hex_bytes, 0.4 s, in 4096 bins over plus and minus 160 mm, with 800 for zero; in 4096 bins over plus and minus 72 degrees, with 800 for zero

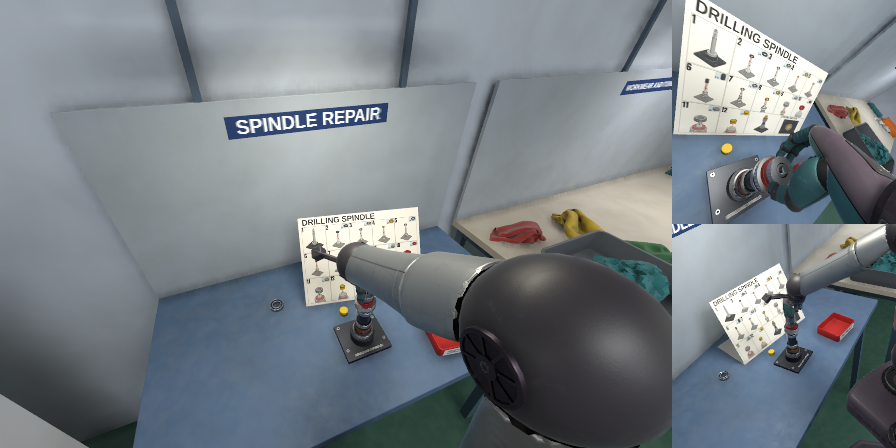R 79 555 466, 1 100 -1, 46 1 89, 33, tips 16 22 124, 24 69 125, 6 70 125, -10 42 56, -22 42 51. Base. Camera 765, 0 58 81, 100 0 0

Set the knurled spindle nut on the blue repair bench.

8038007FE803805563CFA800800800800800800800800800800800800800800800800800800
